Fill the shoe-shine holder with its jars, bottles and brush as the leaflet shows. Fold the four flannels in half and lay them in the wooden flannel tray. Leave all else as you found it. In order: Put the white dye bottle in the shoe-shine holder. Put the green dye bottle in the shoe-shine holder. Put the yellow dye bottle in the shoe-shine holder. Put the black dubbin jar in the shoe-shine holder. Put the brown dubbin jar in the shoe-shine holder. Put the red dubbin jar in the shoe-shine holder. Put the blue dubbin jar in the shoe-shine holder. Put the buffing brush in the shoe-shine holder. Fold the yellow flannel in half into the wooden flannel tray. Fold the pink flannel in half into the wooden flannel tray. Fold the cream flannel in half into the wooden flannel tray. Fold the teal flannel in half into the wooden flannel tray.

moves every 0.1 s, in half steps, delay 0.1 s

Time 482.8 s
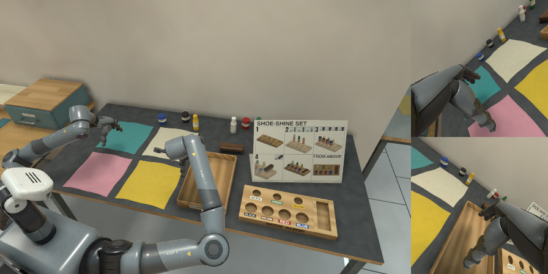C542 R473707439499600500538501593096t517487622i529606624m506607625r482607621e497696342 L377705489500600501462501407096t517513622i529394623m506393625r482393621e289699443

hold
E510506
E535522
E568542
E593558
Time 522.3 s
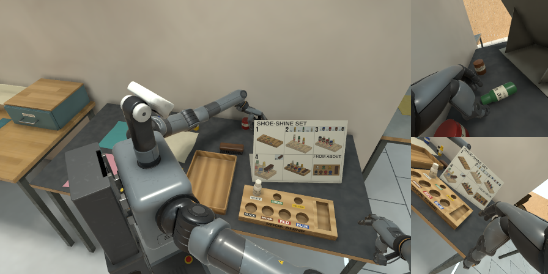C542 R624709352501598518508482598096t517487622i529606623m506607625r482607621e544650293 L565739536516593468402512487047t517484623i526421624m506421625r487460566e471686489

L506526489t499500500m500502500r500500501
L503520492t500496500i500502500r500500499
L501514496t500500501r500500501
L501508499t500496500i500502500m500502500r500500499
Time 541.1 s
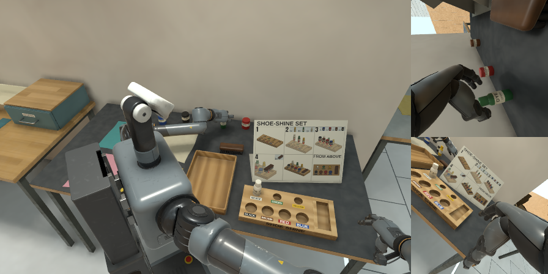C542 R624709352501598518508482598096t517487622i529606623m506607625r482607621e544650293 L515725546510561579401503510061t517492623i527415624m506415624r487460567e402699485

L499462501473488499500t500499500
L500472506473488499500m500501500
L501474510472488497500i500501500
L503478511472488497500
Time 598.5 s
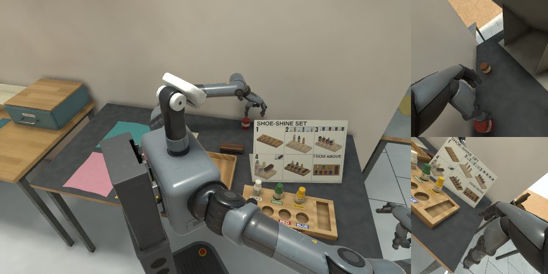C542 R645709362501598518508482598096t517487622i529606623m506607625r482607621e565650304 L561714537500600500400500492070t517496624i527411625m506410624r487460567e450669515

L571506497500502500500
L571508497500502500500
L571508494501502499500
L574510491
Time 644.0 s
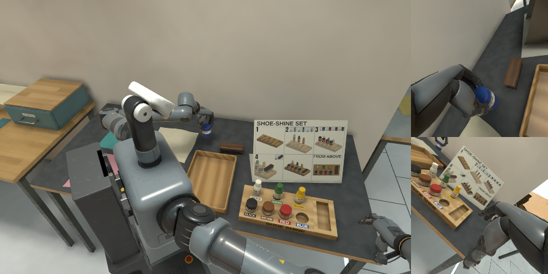C542 R625709352501598518508482598096t517487622i529606623m506607625r482607621e545650294 L494715513500600500424500435038t517481624i526426625m506427625r486458556e384677485

L561496439500510500500e548472542
L556496438499510499500e550472538
L554496435499510499500e552476535
L549496433499508499500
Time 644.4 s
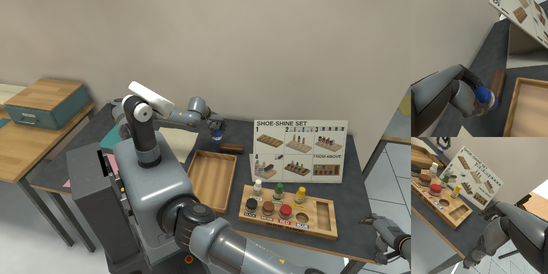C542 R625709352501598518508482598096t517487622i529606623m506607625r482607621e545650294 L508714500499600500419500441038t517481624i526426625m506427625r486458556e395672494

L542496432500508500500
L537496432499508499500e555546513
L534496432499508499500e562624486
L531496432500508497500e571664457
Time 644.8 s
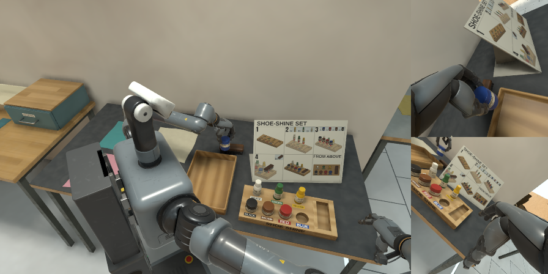C542 R625710352501598518508482598096t517487622i529606623m506607625r482607621e545650294 L517714485500600500416500445038t517481624i526426625m506427625r486458556e407674500

L527494433499508499500e573636449
L525496429500508500500e575600450
L527496419500508500500e575570456
L525496412500508500500e573544469
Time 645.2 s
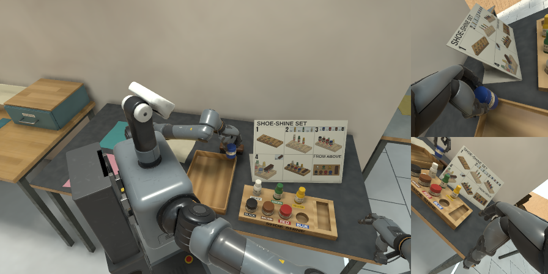C542 R625709352501598518508482598096t517487622i529606623m506607625r482607621e545650294 L523713470500600500413500450038t517481624i526426625m506427625r486458556e423702490

L522498412500508500500e568524480
L520498412500506500500
L515498411
L510498411499504501500
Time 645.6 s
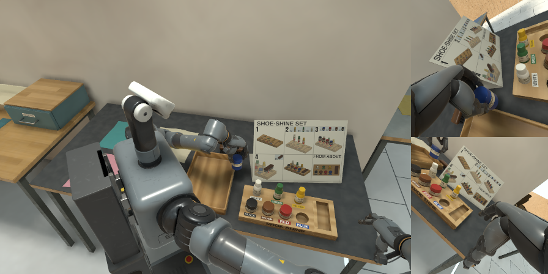C542 R625709352501598518508482598096t517487622i529606623m506607625r482607621e545650294 L527713451500600501411500455038t517481624i526426625m506427625r486458556e438709485

L507498408
L508496409499504499500
L512498414
L521498419
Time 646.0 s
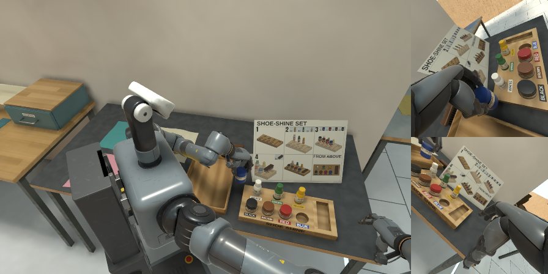C542 R625709352501598518508482598096t517487622i529606623m506607625r482607621e545650294 L530712431500600500410500457038t517481624i526426625m506427625r486458556e453712478

L532498425499502501500e572492462
L545500429e578474473
L558500431e578472467
L568500438e569478456
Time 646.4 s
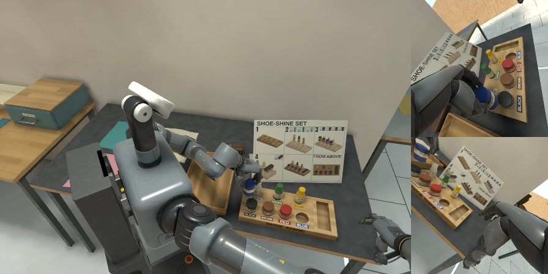C542 R625709352501598518508482598096t517487622i529606623m506607625r482607621e545650294 L538712415500600500410500457038t517481624i526426625m506427625r486458556e469710470

L573498446e559478455
L578500459e555470464
L582500469e557450486
L583500476e558436496
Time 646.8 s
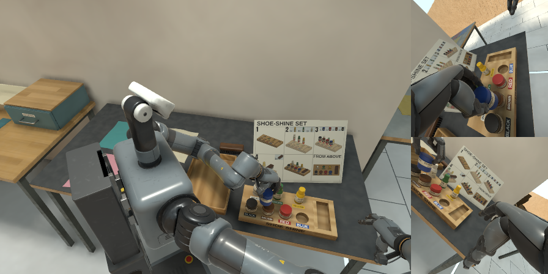C542 R625709352501598518508482598096t517487622i529606623m506607625r482607621e545650294 L554713404499600500409499457038t517481624i526426625m506427625r486458556e483704461

L586500479e557426497
L588502477e555418493
L588502477499500499500e554412486
L586508479e547416479
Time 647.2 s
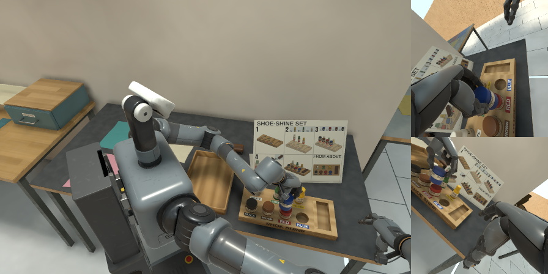C542 R625709352501598518508482598096t517487622i529606623m506607625r482607621e545650294 L573713398499600500410500457038t517481624i526426625m506427625r486458556e496688460

L586516481e537444460
L568528488
L540544494
L516550501t501483497i500509499
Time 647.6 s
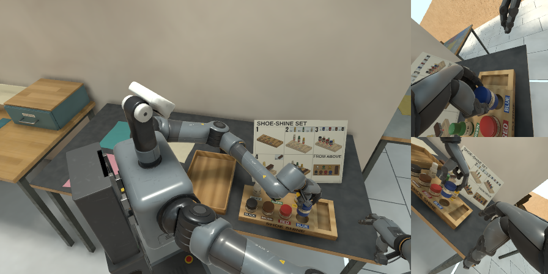C542 R625710352501598518508482598096t517487622i529606623m506607625r482607621e545650294 L589718394499600500410500457038t517481624i526426625m506427625r486458556e503676452

L504546504
L501530504
hold
L500502500
